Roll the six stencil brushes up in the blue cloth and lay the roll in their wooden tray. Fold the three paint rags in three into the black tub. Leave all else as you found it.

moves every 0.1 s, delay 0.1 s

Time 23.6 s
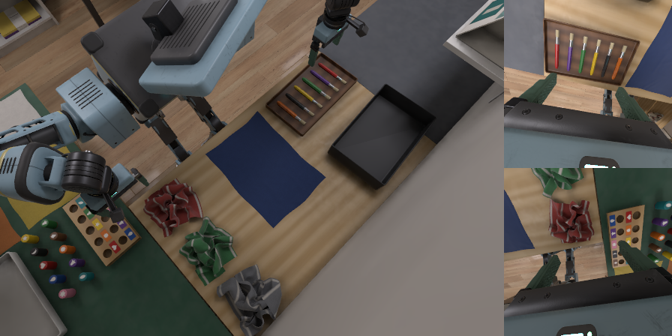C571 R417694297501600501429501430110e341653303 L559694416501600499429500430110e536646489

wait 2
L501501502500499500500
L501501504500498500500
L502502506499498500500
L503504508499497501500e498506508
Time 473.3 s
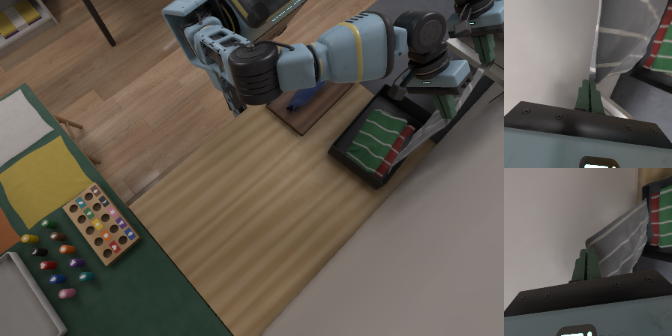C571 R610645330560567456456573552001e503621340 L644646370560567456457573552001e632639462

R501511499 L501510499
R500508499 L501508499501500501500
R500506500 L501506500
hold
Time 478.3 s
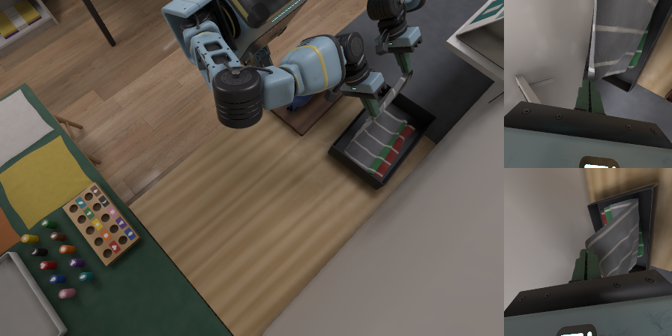C571 R586683352556572460452568556001e494628332 L620687393557572460452568555001e639657472

L500501500
hold
hold
hold
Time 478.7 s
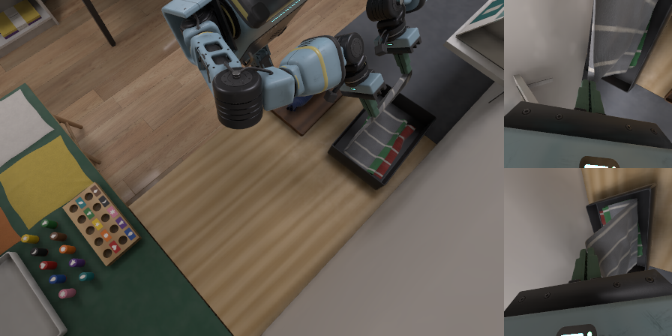C571 R586684352556573460452567556001e494629331 L620687393557572460452568555001e639658472

hold
hold
R500502500 L501502499
R502504499 L502506499
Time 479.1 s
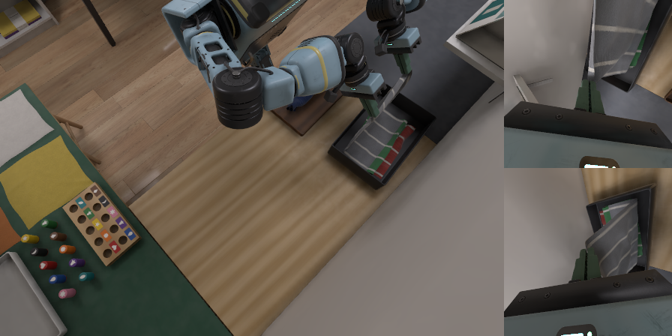C571 R586684352556573460452567556001e494629332 L620687393557572460452568555001e639658472

R504506497 L504509497
R506507496499500499500 L506510496
R507508494 L507509494500500499500
R507508493500500498500 L508507493
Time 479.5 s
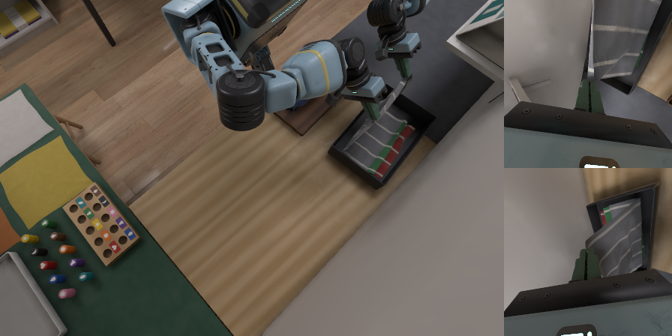C571 R588686351556572460452568555001e495630331 L622691391557572460452568555001e639660472

R508507493500500498500 L507507493500501499500
R508506492499500498500e503503500 L507507493499501498500
R508507493 L508507493
R508507494500500499500 L508507493500500499500
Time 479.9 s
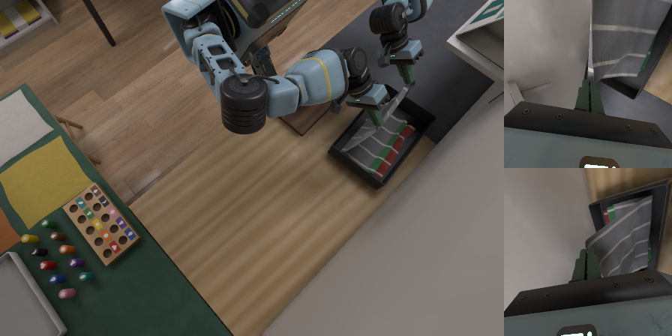C571 R592690347558570459454570555001e496633331 L625694388558570459454570555001e639662472

R507508494501500499500 L507508493500500499500
R507509494501500499500 L507508493500500499500
R507509493501500499500 L507509494501500499500
R506509494501500499500 L506509494501500499500
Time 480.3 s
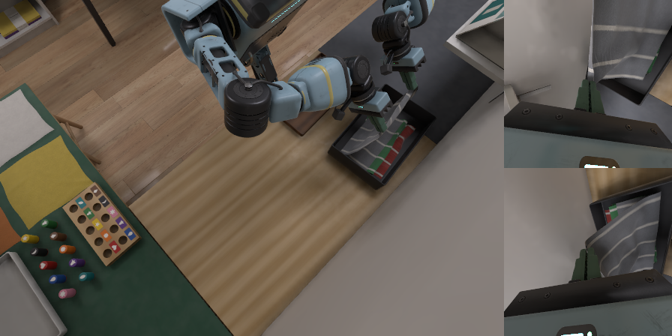C571 R595693344559570460455570556001e498636330 L629698385559570460455570556001e638663471

R506509494 L506509494501500499500
R506509494501500499500 L506510494501500499500
R506510494 L506510494
R506510494501500500500 L506509494501500500500
